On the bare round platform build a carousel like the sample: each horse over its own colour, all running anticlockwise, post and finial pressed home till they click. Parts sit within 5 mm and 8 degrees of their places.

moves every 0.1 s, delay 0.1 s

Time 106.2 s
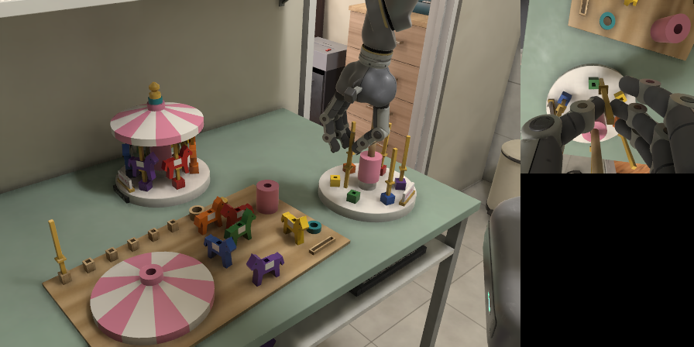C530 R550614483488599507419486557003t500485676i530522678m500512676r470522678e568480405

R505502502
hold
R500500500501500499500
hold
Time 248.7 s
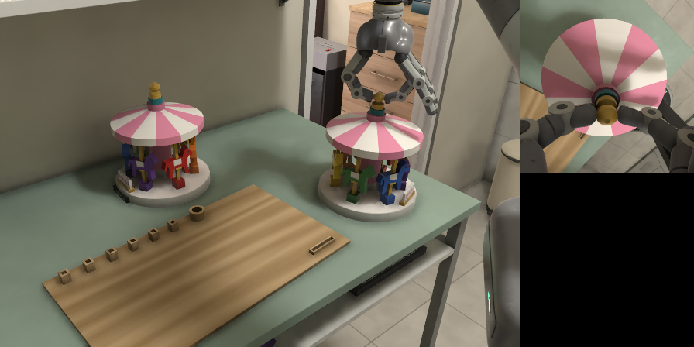C530 R564598500503600499596497471021t500476658i530609669m500521660r470609669e551492410

Rt500496500m500504500
Rt500495500m500505500
R500499499t500489500i500509494m500512500r500509495
R500494499500501500500t500487506i500515490m500518512r500511493
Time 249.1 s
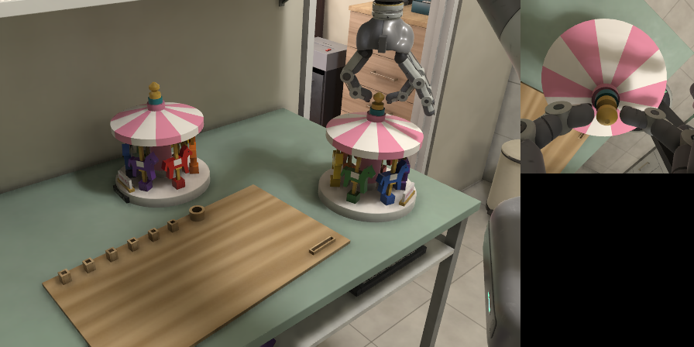C530 R564598500503600499596497471029t500472658i530605671m500525660r470605670e551491410

R500487500t500480517i500515490m500519517r500513492
R500480500t500481517i500511492m500513513r500511491
R500475499i500506495m500509507r500508493
R498473495i500503497r500504496
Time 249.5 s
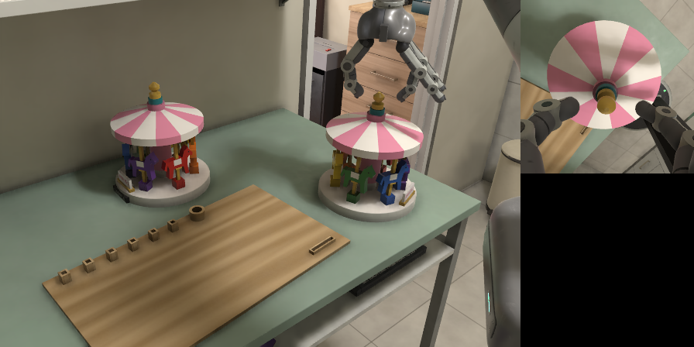C530 R563591500503600499595497471071t500451673i530622659m500546676r470620661e552490408

R494473488i500502498r500503497
R488470476r500503497
R483468464i500504496
R480473458r500507494
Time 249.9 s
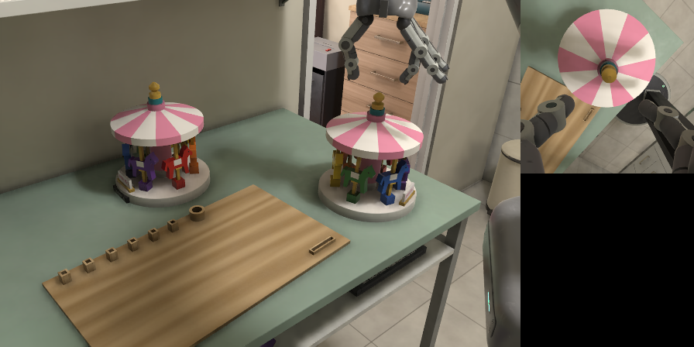C530 R560578493503600499596497471080t500447676i530622660m500550678r470618663e555483400

R480481457
R482491464i500504496r500508493
R486499471r500503497
R490504481
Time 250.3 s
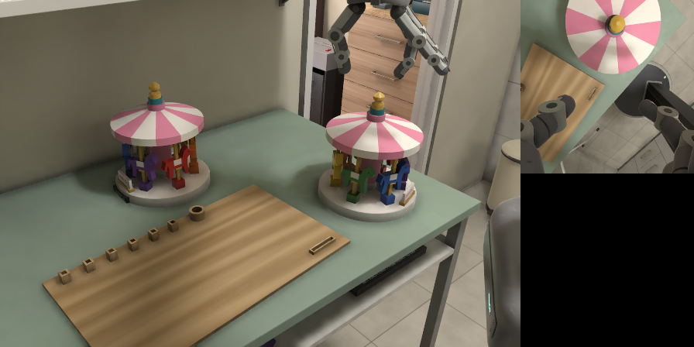C530 R552571475503600500595497470079t500448676i530622660m500550678r470625657e563475383

R495505489
R498503495
hold
hold
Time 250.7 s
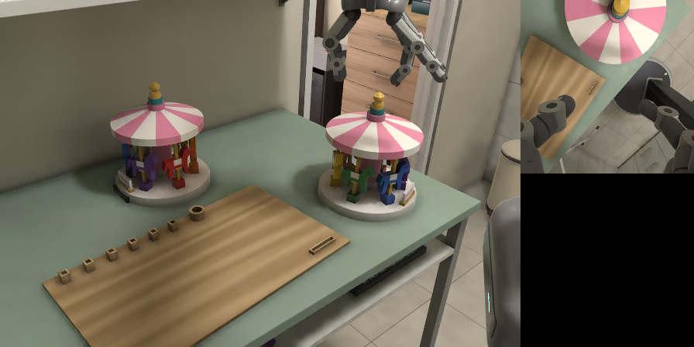C530 R550572471503600499596497471079t500448676i530622660m500550678r470625657e566473379

hold
hold
hold
hold
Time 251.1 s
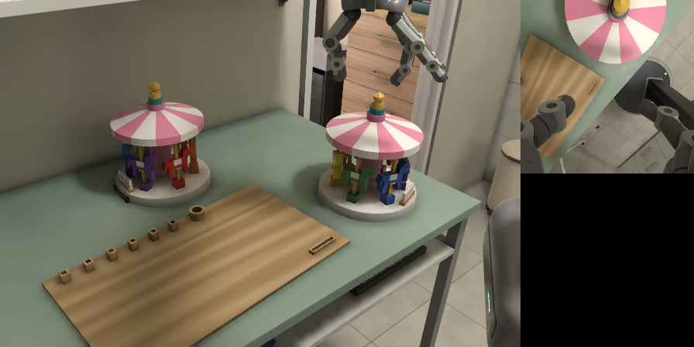C530 R550572471503600499596497471079t500448676i530622660m500550678r470625657e566473379

hold
hold
hold
hold
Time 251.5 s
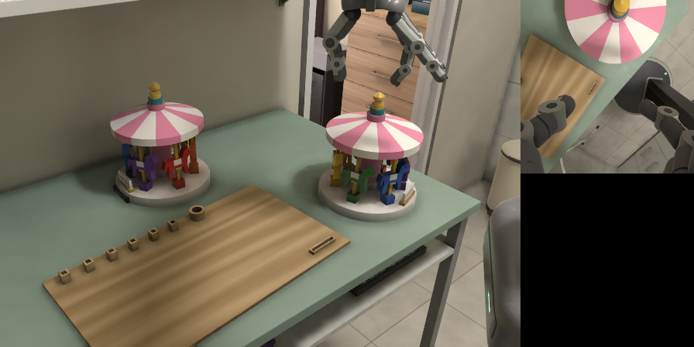C530 R550572471503600499596497471079t500448676i530622660m500550678r470625657e566473379

done
